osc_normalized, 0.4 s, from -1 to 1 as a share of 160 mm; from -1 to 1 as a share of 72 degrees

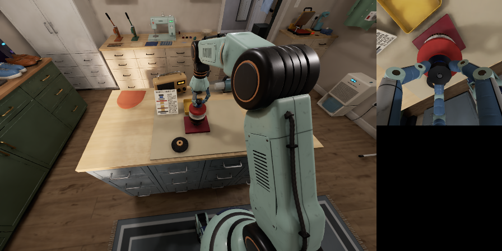R 572 90 216, 0 0 -100, -91 -41 0, 36, tips 0 -25 148, 23 13 147, -23 13 147. Base. Head -6 51. Camera 46 202 667, 62 -7 -78, -11 -99 0

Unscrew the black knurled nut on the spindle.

[0.001, 0.000, -0.002, 0.000, 0.000, 0.028, 0.73, 0.000, 0.046, -0.023, -0.066, -0.038, -0.031, 0.036, -0.017, -0.027, 0.000, 0.000, 0.000, 0.000, 0.000]
